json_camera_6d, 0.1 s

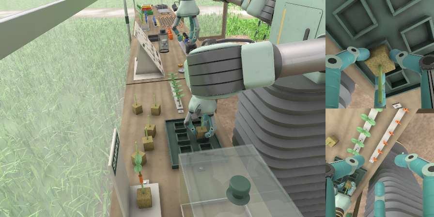R 112 -311 933, 7 84 53, 99 -11 4, 54, tips 0 -35 146, 30 18 147, -30 18 147. L 143 79 778, 7 84 53, -99 11 -5, 37, tips 0 25 145, 24 -13 146, -24 -13 146. Base. Camera 539, -7 -84 -54
{"right": {"position": [0.112, -0.311, 0.933], "rotation": [-0.092, -0.528, 0.844, 0.993, -0.110, 0.039], "gripper": 0.054, "thumb": [0.000, -0.035, 0.146], "index": [0.030, 0.018, 0.147], "middle": [-0.030, 0.018, 0.147]}, "left": {"position": [0.143, 0.079, 0.778], "rotation": [0.097, 0.523, -0.846, -0.993, 0.112, -0.045], "gripper": 0.037, "thumb": [0.000, 0.025, 0.145], "index": [0.024, -0.013, 0.146], "middle": [-0.024, -0.013, 0.146]}, "base": [0.000, 0.000, 0.000]}

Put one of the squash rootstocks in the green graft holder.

{"right": {"position": [0.111, -0.311, 0.933], "rotation": [-0.091, -0.529, 0.844, 0.993, -0.110, 0.039], "gripper": 0.054, "thumb": [0.000, -0.035, 0.146], "index": [0.030, 0.017, 0.146], "middle": [-0.030, 0.017, 0.146]}, "left": {"position": [0.143, 0.081, 0.778], "rotation": [0.098, 0.524, -0.846, -0.993, 0.111, -0.046], "gripper": 0.022, "thumb": [0.000, 0.024, 0.145], "index": [0.022, -0.012, 0.146], "middle": [-0.021, -0.012, 0.145]}, "base": [0.000, 0.000, 0.000]}
